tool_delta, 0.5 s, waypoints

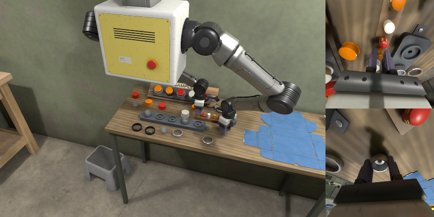R 343 887 958, 0 100 0, 75 0 66, 40. L 208 860 1092, 0 100 0, -24 0 -97, 16. Base. Camera 914, -1 61 79, 100 1 0

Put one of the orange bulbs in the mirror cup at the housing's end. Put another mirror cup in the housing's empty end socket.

R545475469500500491492 L461508466500500500495 B500500500
